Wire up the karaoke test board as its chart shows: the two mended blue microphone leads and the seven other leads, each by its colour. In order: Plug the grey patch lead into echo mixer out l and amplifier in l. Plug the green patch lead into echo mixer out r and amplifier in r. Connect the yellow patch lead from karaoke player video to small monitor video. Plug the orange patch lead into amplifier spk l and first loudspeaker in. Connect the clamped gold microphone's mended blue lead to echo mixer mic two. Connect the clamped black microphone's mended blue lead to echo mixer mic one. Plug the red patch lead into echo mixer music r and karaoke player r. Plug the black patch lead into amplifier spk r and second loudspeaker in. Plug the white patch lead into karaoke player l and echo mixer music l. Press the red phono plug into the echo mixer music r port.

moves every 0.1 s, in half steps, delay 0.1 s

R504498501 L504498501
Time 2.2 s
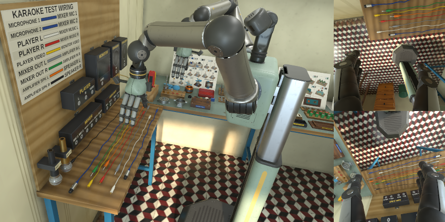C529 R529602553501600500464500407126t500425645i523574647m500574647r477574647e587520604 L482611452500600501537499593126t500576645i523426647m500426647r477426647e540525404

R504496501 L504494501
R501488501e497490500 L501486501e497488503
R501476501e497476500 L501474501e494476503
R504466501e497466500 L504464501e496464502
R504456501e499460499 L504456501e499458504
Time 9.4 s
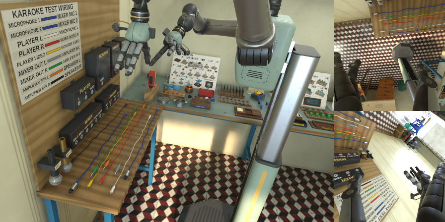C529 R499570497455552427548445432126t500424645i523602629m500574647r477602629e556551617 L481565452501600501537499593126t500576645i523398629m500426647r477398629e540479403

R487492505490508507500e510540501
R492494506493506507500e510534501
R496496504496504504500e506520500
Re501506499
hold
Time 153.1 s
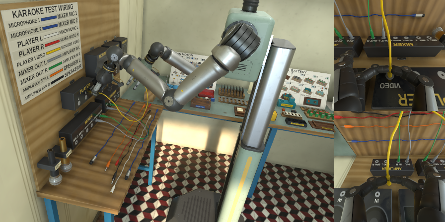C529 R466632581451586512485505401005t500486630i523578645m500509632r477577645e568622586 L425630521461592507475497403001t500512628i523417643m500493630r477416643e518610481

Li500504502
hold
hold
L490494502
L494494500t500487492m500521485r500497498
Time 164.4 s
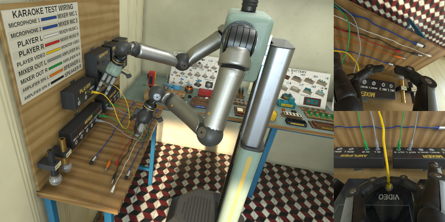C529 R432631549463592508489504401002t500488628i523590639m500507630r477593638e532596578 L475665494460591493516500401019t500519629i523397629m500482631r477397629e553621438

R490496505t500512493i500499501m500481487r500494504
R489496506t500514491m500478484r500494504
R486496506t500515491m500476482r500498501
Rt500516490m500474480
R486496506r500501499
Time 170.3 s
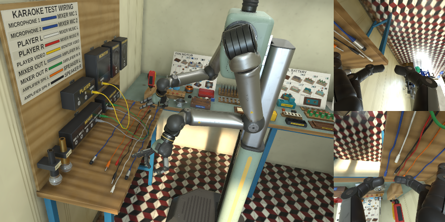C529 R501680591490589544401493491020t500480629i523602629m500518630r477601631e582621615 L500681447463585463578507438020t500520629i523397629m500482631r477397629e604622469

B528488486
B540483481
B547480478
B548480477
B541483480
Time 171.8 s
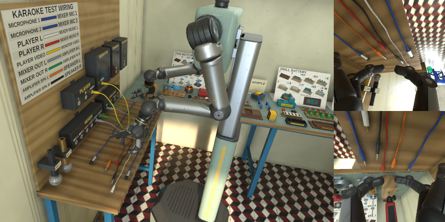C529 R483681622494590544400493501020t500480629i523602629m500518630r477601631e566621637 L468681478460586467571507430020t500520629i523397629m500482631r477397629e573622490

hold
L500500500
R497506503 L492506500
R495514506 L483514501
R493522510 L473522500
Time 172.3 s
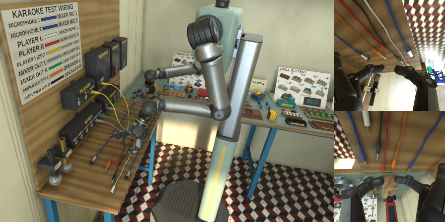C529 R483681622494589544400493501020t500480629i523602629m500518630r477601631e566621637 L467681478460585467571507430020t500520629i523397629m500482631r477397629e572622490

R492528514 L463528502
R491536516 L456534503
R489540517 L455538502
R489538517 L456536500
R489532515 L460532502
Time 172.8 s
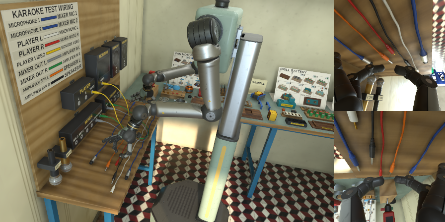C529 R480690626494589545400493501020t500480629i523602629m500518630r477601631e564620637 L457690479460586467571507430020t500520629i523397629m500482631r477397629e563625491

R493522510 L469524501501502501500
R499516507 L480516501
R500506503 L492506500
R501500501 L500500500500500500500
L503498500
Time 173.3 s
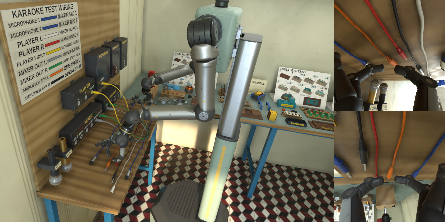C529 R478696628494589545400493501020t500480629i523602629m500518630r477601631e561619637 L449696479459586468571507430020t500520629i523397629m500482631r477397629e556627492

hold
R501500501500502500500 L501500499
R499506504 L497504494
R498512509500502500500 L494510492501500501500
R496518513499504499500 L491518489
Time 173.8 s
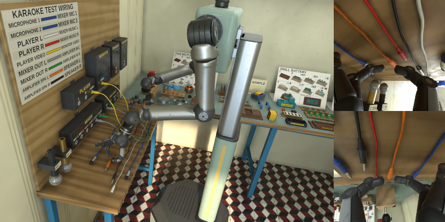C529 R478697629495589544400493502020t500480629i523602629m500518630r477601631e561619637 L449697479460586468571507430020t500520629i523397629m500482631r477397629e556627492

R496522513499504499500 L490522488501502501500
R498522509 L493520490
R500518503500502500500 L498518496
R501514501 L501514499
R501510501 L504510498
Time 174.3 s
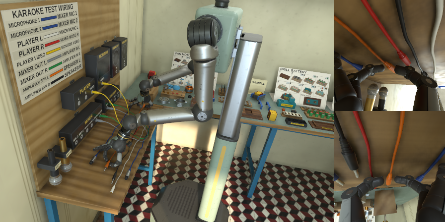C529 R477703632497590544400494505020t500480629i523602629m500518630r477601631e558619635 L446702477459586469570508429020t500520629i523397629m500482631r477397629e554627493

R503506500 L503508500i500501501
Rt500500501 L503506500500500500500
Li500502502
Rt500501501m500499500r500502498 Lt500500502m500502500
Rt500504501m500496500 Lt500496501i500501501m500505499
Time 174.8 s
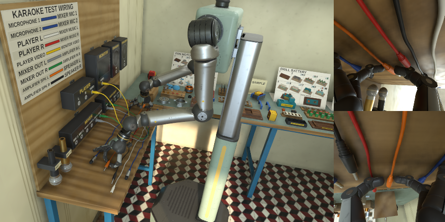C529 R477704632497590544400494505019t500481628i523603629m500518630r477601631e558619635 L446703476458585469570509429019t500519628i523396628m500482631r477397629e554627493

Rm500496500 Lm500506499
Rt500504501m500496500r500502498 Lm500505500
Rt500503501m500496500 Lt500502501m500501500
Rt500503501m500496501 L500506503t500495498i500504504m500511494r500503503
Rt500503501m500496501 Lt500488494i500506505m500521486r500506505
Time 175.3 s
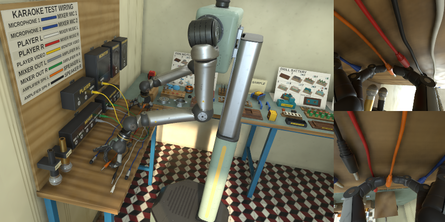C529 R477704632497590544400494505011t500484628i523603629m500513630r477600631e558619635 L446703476458585469570509429012t500516628i523396628m500487631r477397629e554627493

Rt500499501m500499500 Lt500483490i500506505m500526480r500506505
R500504500t500506497i500497503m500489493r500501499 Lt500483490i500506505m500524482r500506505
Rt500513492i500494505m500479485r500498502 Lt500482489i500506505m500525482r500506505
Rt500518489m500473479r500495504 Li500506505r500506505
Ri500494505r500494505 Lt500481489i500506505r500507505
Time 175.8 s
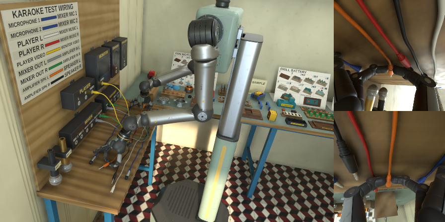C529 R477704632497590544400494505008t500485628i523602630m500510630r477599633e558619635 L446703476458585469570509429008t500516628i523400631m500490629r477405635e554627493

Rt500518488i500494505r500493505 Lt500481488i500506505r500504503
Ri500494505r500494504
Ri500494505 Lt500481488i500506505m500526481r500501501
Ri500494505r500495503
Rr500494503 Li500507506
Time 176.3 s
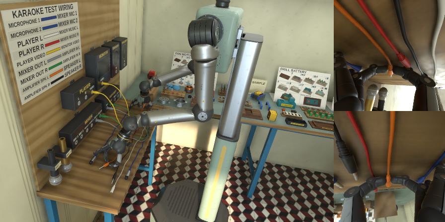C529 R477704632496590544400493505007t500485629i523600632m500510630r477590639e558619635 L446703477458585469570509429008t500515629i523401632m500490630r477410640e554627493

Li500509506m500527480
Ri500494505m500473480r500495503
Rt500518488i500493505r500494503 Lt500481487i500506505
hold
Rt500519487i500493506m500473478
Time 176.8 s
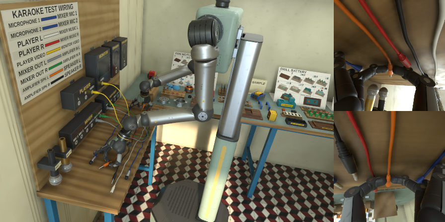C529 R477704632495590544400493505007t500485629i523599633m500510631r477585642e558619635 L446703477458585470570510429007t500515629i523402633m500490630r477411640e554627493

hold
Rr500494503 Li500508506m500527479
hold
hold
hold
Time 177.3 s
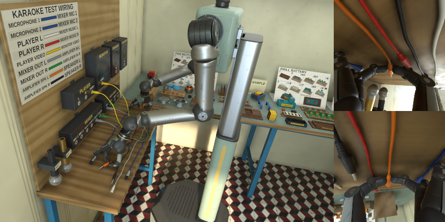C529 R477704631495590544400492505006t500486629i523598633m500510631r477583643e558619635 L446703477457585470570510429007t500515629i523403634m500490630r477411640e554627493

hold
hold
Re502506489
hold
Re505508483
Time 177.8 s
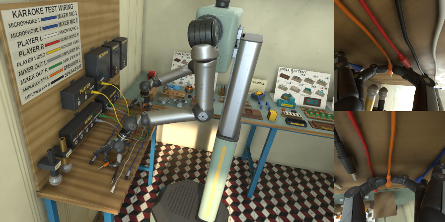C529 R477704632495590544400492505007t500486629i523598634m500510631r477583643e559620635 L446703477457585470570510429007t500515629i523403634m500490630r477411640e554627493

R506500503 L503504497
R507492501 L504496498
R504486501 L503488497
R503482500t500519487i500493505m500472478 L503480497
R506474500t500516490i500493504m500476483r500497501 L507472498
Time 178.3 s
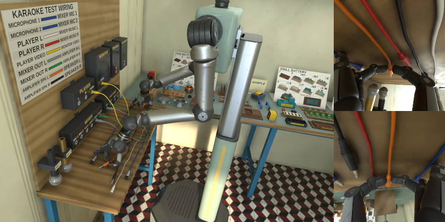C529 R477702632496590544400493505007t500486629i523594637m500510631r477579645e560621634 L446702477458586470570509429007t500515629i523407637m500490630r477411640e555627492

R507468498500500500500t500513492i500493504m500481487r500496502 L511464497t500482488i500503502m500525481
R514458499t500510494i500494503m500485490 L518452495t500485491i500503502m500521486r500501501
R524448498i500494503r500499500 L525442496t500489494i500503502m500516491r500502501
R534438493t500511493i500495503m500483489r500501499 L538436494r500501501e532490486
R544430491500496500500t500513492i500495502m500481487r500502499 L552434491t500487492i500500499m500519488e542488484
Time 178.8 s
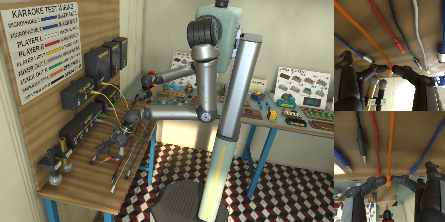C529 R480692631496590544400494505007t500486630i523584643m500510631r477575647e564620637 L450690476458585469570509429007t500515630i523412641m500490631r477413641e559626489

R562440483500488500500t500515491m500478485 L570448491t500486490i500499499m500521485r500497498
R580464473501478499500t500516489m500476482r500502499 L587474491500500500500t500484489i500499499m500524483
R588484467501472499500t500518487i500499500m500474479 L594492489t500482487i500504502m500526480
R588496467501470499500t500520486m500471477 L593498490t500481486m500528478r500497498
R579502470500472500500 L583500492t500484489i500505503m500524483r500498498
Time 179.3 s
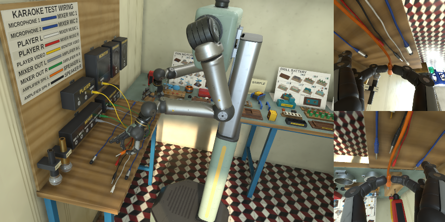C529 R497679625490590543401494490007t500486630i523578645m500510631r477577645e580617647 L470679473458585469570509429007t500515630i523413641m500490631r477415642e578619485

R568502473500474500500 L571500494t500487492i500506503m500519488r500499499
R540496483501480499500t500518487m500473479 L547500505503506500500t500490494m500515491
R508488494506484497500t500519485m500471476 L524500524507514498500i500502501r500496498
R487480502507486495500 L509500541511522497500i500501500
R482476505508484497500t500516488i500498501m500475481r500499501 L505498551515526495500
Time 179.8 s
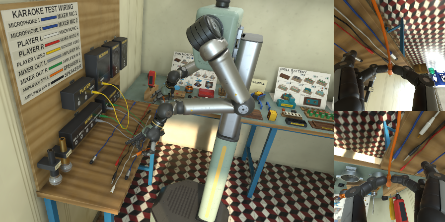C529 R511678620480589542406494467007t500486630i523578645m500510632r477578645e584609659 L486679475457586473566510426007t500515630i523421645m500490631r477418644e594608482

R480472506508482497500t500513491i500496502m500480486r500496502 L508496556517530496500t500489493m500516490r500496497
R479470508511482497500t500510493m500484490 L508496559517532496500t500487492i500501500m500519488
R479470505511480497500i500499500r500499500 L510496563517532496500t500485490m500521485r500497498
R476466508511478497500i500502499r500501499 L510496566517532496500t500484489m500523483e501494482
R475466510508478497500 L509496573515534498500t500482487m500526480r500495497
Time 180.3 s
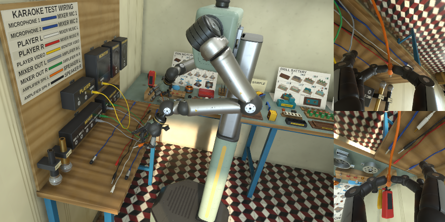C529 R505670622476586546413501451007t500486630i523574646m500510632r477574647e581607660 L487678491456590498544519413007t500515630i523422645m500490631r477416643e598603473

R475466510507478495500 L507496578514534499500t500481486m500528478
R476466508507478495500r500502500 L506496585513534501500
R476464508508476497500 L505496592511534502500
R475464510506476497500 L503496598509534502500t500482487m500526480
R475464510506478497500 L500496600506534503500t500481486m500527479e471528514
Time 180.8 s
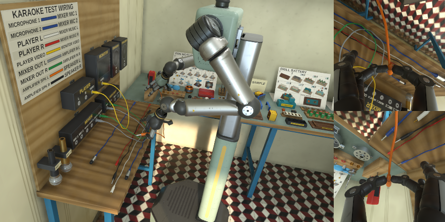C529 R498661625469583546426508434007t500486630i523576645m500510632r477578645e580607661 L489678514460589522515530406007t500515630i523422645m500490631r477412640e594605470

R475464510504478496500 L497494601503530503500t500485489i500502501m500522484r500501500
R474462511503476497500 L493494602499528504500t500488492i500504502m500517489r500502501
R476464508501476499500 L487494602496524504500t500490493i500503501m500515491
R475462507501476499500i500501500r500500499e523522469 L483494601493522505500i500501500r500504502
R473462508500476497500e525532452 L477494599489518503500i500498499r500503502
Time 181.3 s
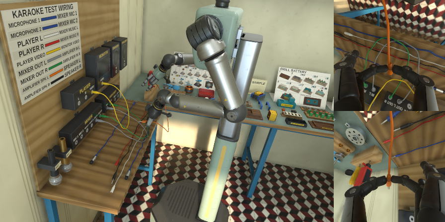C529 R490651628462584540443512419007t500486630i523576645m500510632r477578646e585610657 L487676543465588533488531406007t500515630i523425646m500490631r477413641e582615474

R473462508500474497500e523540434 L471496596486516503500
R473462508499476499500t500511493m500483489e518544416 L466496593483514504500t500489493m500516490r500502501
R472460510497476500500t500513491m500480486e506546399 L461496589480510504500r500500499
R475462510497476500500t500515490m500478484 L456494590480508504500t500487492i500499500m500519488r500499499
R479466511497478500500t500516488m500476481 L451494586480508504500t500485490m500521485r500501500
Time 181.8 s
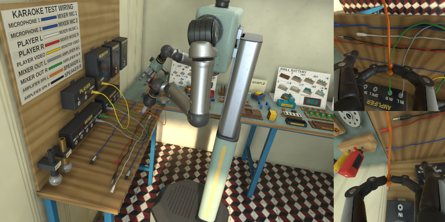C529 R482641631456585527463510408007t500486630i523578645m500510632r477577645e590622634 L478676570466590525473516405007t500515630i523424645m500490631r477417643e542627481

R482470511497482500500t500518487m500473479 L447492576483506501500t500484489m500523483r500504502
R485472508497484500500t500519485m500471476 L439492563487506502500t500482487m500526480
R486476506500486500500 L440494545492504500500t500481486m500528478r500504502
R490480505500488500500 L442496528
R494486503500492500500t500518487m500473479r500500501 L453496516500502500500
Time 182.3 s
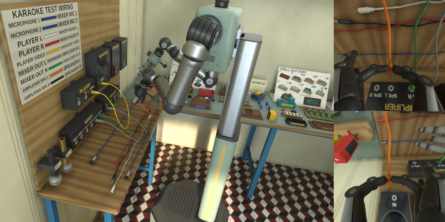C529 R477634633452586516480507402007t500486630i523577645m500510632r477577645e581628606 L462675589465593513468501405007t500515630i523423645m500490631r477420644e519625503

R494488500499494501500t500515490i500497501m500478484r500497502 L468496508
Rt500511493i500496501m500483489r500496502 L482496502t500482487m500526480r500502500
Rt500510493i500498501m500484490r500498501 L493498499t500485490i500503501m500521485r500503501
Ri500501500 Lt500489493i500504501m500516490r500504501
Ri500502499r500502499 Lt500490493i500502501m500515491r500502501
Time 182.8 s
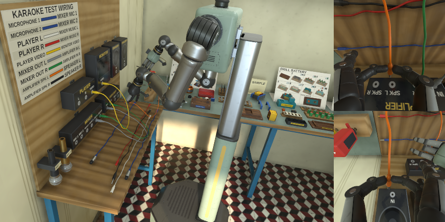C529 R475632634451586512485506401007t500486630i523574646m500510632r477575646e576628600 L454675592465593513467501406007t500515630i523423646m500490631r477423645e518624509

Li500499500r500499500
Li500498499
hold
L497496497500498503500
L492492500502494504500
